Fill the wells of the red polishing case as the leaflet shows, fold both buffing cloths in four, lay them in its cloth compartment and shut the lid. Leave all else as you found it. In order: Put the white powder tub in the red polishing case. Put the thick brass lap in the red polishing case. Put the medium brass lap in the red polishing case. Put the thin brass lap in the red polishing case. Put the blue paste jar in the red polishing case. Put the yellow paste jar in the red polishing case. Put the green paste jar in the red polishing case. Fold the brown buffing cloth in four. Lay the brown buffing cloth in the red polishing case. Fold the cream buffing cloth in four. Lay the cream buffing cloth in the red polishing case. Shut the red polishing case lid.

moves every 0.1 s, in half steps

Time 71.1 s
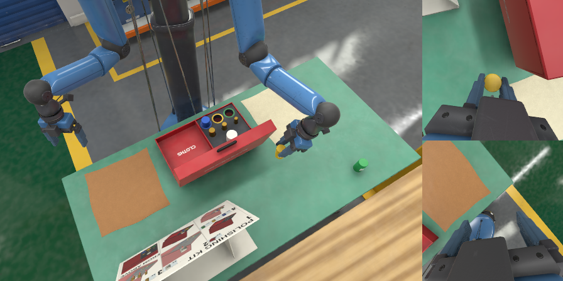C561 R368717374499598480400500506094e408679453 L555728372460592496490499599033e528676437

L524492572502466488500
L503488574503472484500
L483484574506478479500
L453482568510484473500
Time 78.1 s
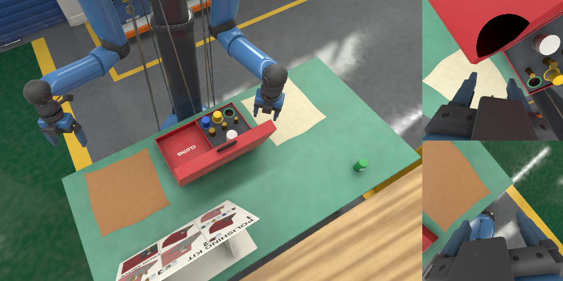C561 R368717374499598480400500506094e408679453 L546727405501600505403500523063e504678472

L606500471494464501500
L607502467492464500500
L606504461490466498500
L603504456489466496500
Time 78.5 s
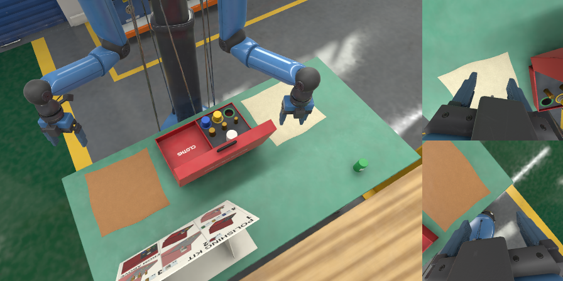C561 R368717374499598480400500506094e408679453 L569727398500600498400500496063e512679457

L600506449487466493500
L599508445486466491500
L596508442486468491500
L596508440485468493500
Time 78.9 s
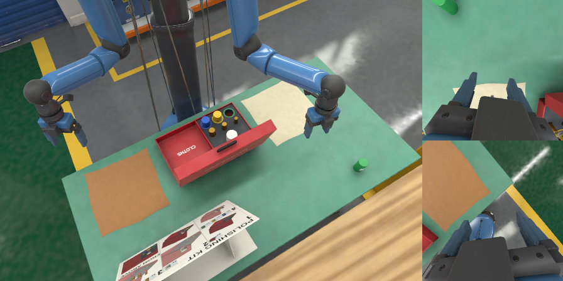C561 R368717374499598480400500506094e408679453 L591729386506599489404503471063e525678446

L598510441485466493500
L598510441485466493500
L596508440485468493500
L596508442485468493500
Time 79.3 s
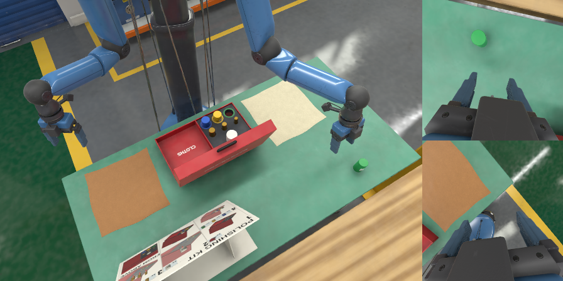C561 R368717374499598480400500506094e408679453 L612731373514597481415502448063e539673436

L591508445485468493500
L584506448487470493500
L568504459489478494500
L544502472493484496500
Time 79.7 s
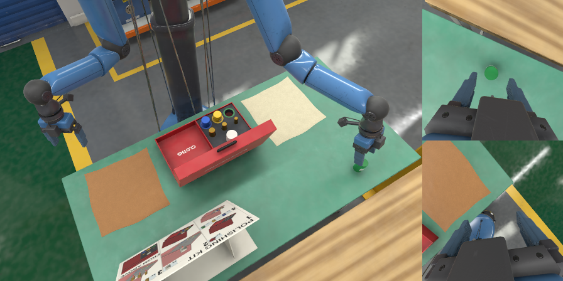C561 R368717374499598480400500506094e408679453 L629733364522595477427500432063e552664426

L521502486
L505500495498498498500
hold
hold
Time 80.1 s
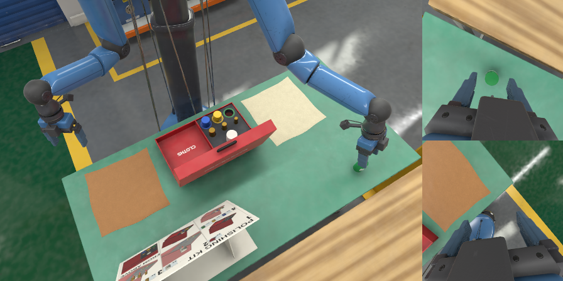C561 R368717374499598480400500506094e408679453 L630733362524594476428500430063e554662424

L500514498498500500500
L502530498
L502536498
L500538498
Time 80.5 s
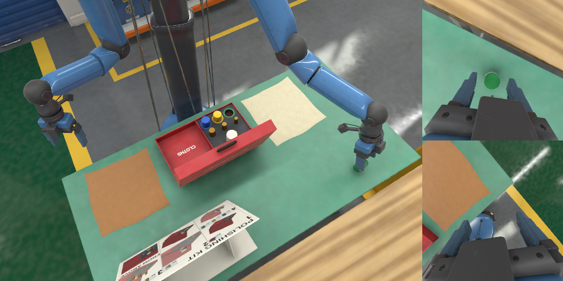C561 R368717374499598480400500506094e408679453 L630740362524594475428500430063e556661423

L498534500
L500526500
L500514500
L500502500
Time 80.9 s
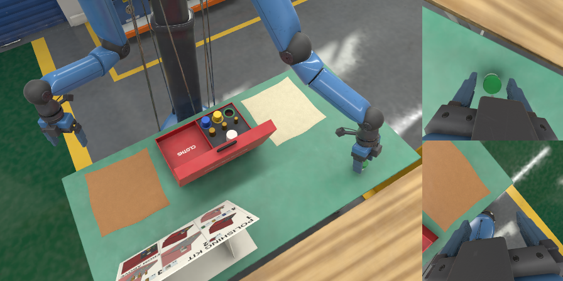C561 R368717374499598480400500506094e408679453 L631745362524594475428500430063e558658421

hold
L500500500498500500460
L500500500
L500500502500500500500
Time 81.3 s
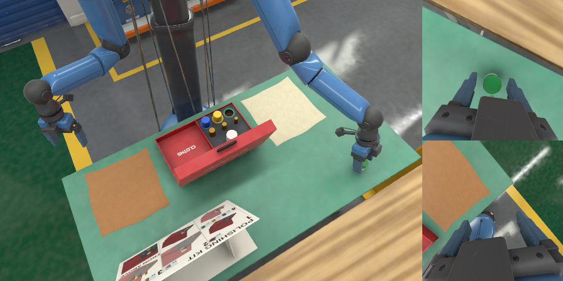C561 R368717374499598480400500506094e408679453 L630745362524594475428499430063e558659422

hold
hold
hold
hold
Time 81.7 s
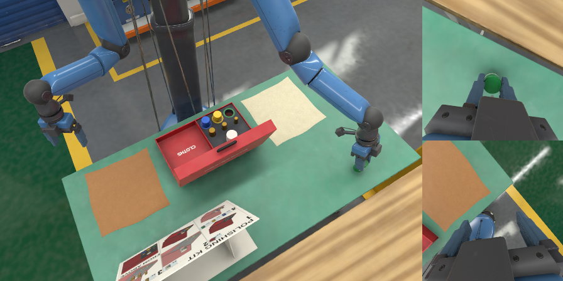C561 R368717374499598480400500506094e408679453 L630745362524594475428500430033e558659422

hold
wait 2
L500478498
L498452500
L491428504
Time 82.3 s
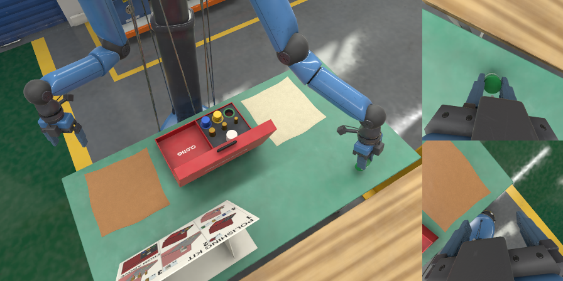C561 R368717374499598480400500506094e408679453 L630740362524594475428500430033e556661423

L479412512
L456414524
L434426533
L420440541
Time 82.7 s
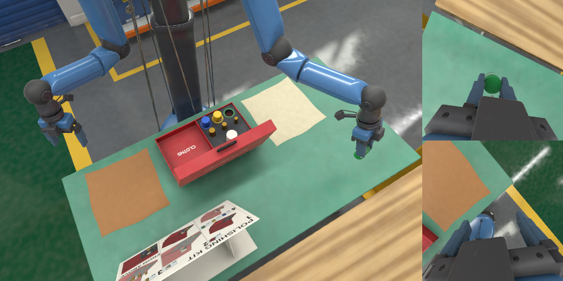C561 R368717374499598480400500506094e408679453 L621721366524594475428500430033e545669431

L411452545502500502500
L407462544
L405470544
L401482545504498503500
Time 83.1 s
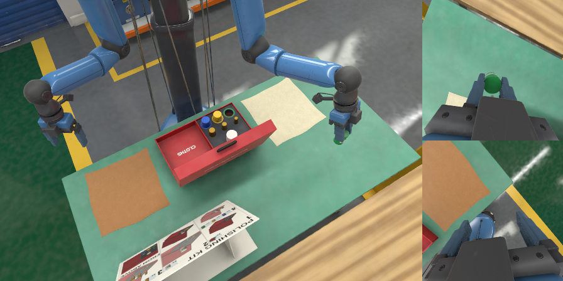C561 R368717374499598480400500506094e408679453 L601712376524594475428500430033e529676442

L397492544
L395500542504498503500
L396506540503498505500
L396508540503498505500
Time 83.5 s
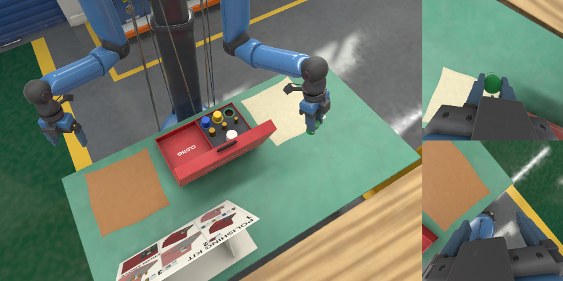C561 R368717374499598480400500506094e408679453 L578711385522595478430500429033e514679455

L396508540503498505500
L396506540503502505500
L396504540504506503500
L395504542504506503500
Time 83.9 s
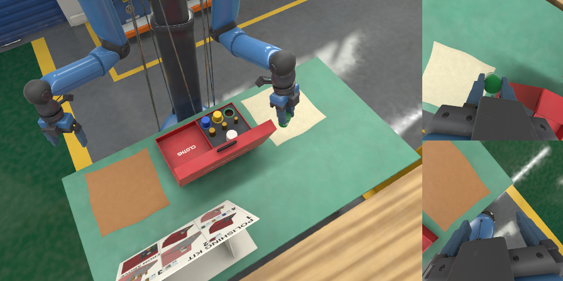C561 R368717374499598480400500506094e408679453 L556712394520596480429500430033e504678472

L397506546502506502500
L402512551500512502500
L407518554498520502500
L412528560496526499500
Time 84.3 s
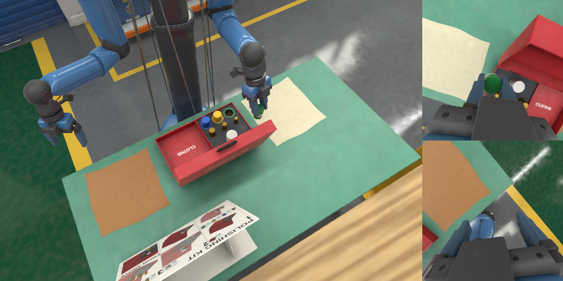C561 R368717374499598480400500506094e408679453 L534715405518596478423500437033e502671494

L418534563494530499500
L433532556494526499500
L448528546496522499500
L453526539498520500500
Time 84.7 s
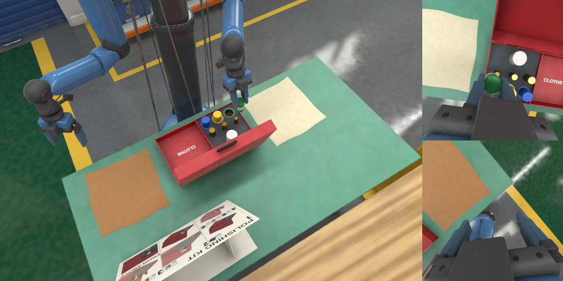C561 R368717375499598480400500506094e408679453 L519721417515595471412499453033e518660513

L458534534496518499500
L463544531496516497500
L473548523498512500500
L487544512
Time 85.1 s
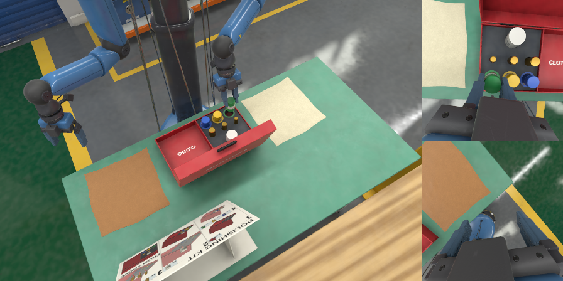C561 R368717374499598480400500506094e408679453 L511730423512594467407500463033e544656509

L495530505
hold
hold
L500500500
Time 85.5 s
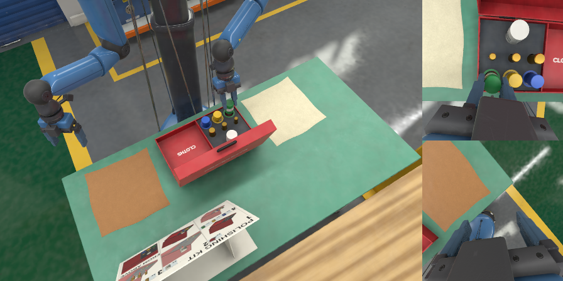C561 R368717374499598480400500506094e408679453 L510734424512594467407499464033e545657508

hold
L502502500
L500506500
L498510500
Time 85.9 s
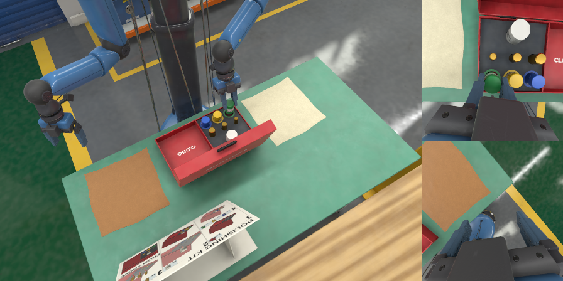C561 R368717374499598480400500506094e408679453 L510735424512594468407499464033e544657508

L498510500
L500510502
L500510502
L500510500
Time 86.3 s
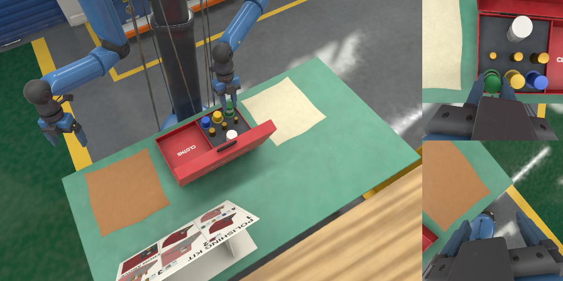C561 R368717374499598480400500506094e408679453 L510737424512594468407499464033e545658507

L500510500
L500510500
L500510500
L500512500
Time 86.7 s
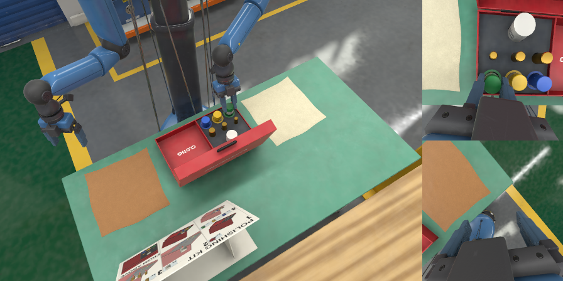C561 R368717374499598480400500506094e408679453 L510740424512594468407499464033e544658506

L500510500
L500510500
L500510500
L500510500
